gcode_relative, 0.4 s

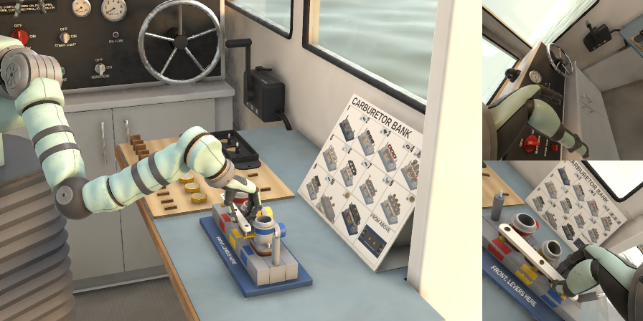R 181 -706 116, 2 4 -100, 85 -52 0, 12, tips 13 26 104, 17 50 105, 4 50 105. L 440 369 383, 0 0 -100, -100 0 0, 81, tips 13 10 103, 18 -89 104, 3 -89 105. Base. Camera -817 -1516 786, 72 58 -39, 63 -78 0

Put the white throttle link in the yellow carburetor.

T1 G91 G1 X0.3 Y0.3 Z-12.1 A0.0 B0.0 C0.0 S0.0
